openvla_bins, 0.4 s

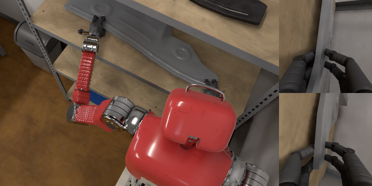R 347 -51 1405, 6 -72 69, -4 -69 -72, 0, tips 18 -11 143, 18 3 144, -18 3 144, -18 -9 146. L -209 -396 1526, 11 -74 66, 6 -66 -75, 0, tips 18 2 144, 18 -11 146, -18 -13 144, -18 1 145. Camera 2461, 5 -40 -92

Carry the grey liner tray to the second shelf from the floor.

127 124 105 176 154 114 0 128 128 129 128 129 130 128 129 130 128 128 128 120 132 101 175 155 113 0 128 128 128 128 128 128 128 128 128 128 129 129
